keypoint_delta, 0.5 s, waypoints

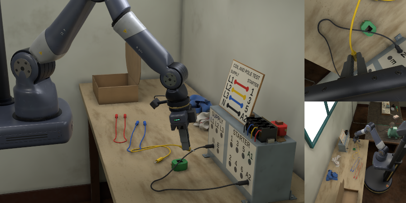R 108 526 1152, 19 98 -1, 23 -3 97, 11. Base. Camera 643, 0 32 95, 100 -1 0

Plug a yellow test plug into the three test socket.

R564496437554485539532486518 B500500500
